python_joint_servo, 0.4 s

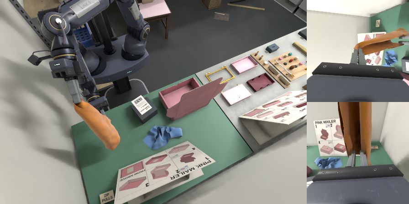R joints -36 43 -39 138 1 -68 6, 512 -181 1031, 97 3 -24, 3 -100 0, 13. L joints -59 42 -5 60 -51 58 -39, 533 -183 1316, 80 -15 -57, -55 18 -82, 2. Torso joints 563. Base. Camera 855 -50 1754, -42 17 -89, 42 91 -3
right.servo_j([-0.622, 0.749, -0.688, 2.403, 0.019, -1.187, 0.098])
right.gripper.move(0.013)
left.servo_j([-1.037, 0.726, -0.094, 1.045, -0.884, 1.014, -0.674])
left.gripper.move(0.002)
torso.move(0.563)
base.move(0.000, 0.000, 0.000)

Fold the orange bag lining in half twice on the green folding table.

right.servo_j([-0.547, 0.751, -0.614, 2.343, 0.022, -1.159, 0.054])
right.gripper.move(0.046)
left.servo_j([-1.038, 0.725, -0.094, 1.047, -0.885, 1.014, -0.675])
left.gripper.move(0.000)
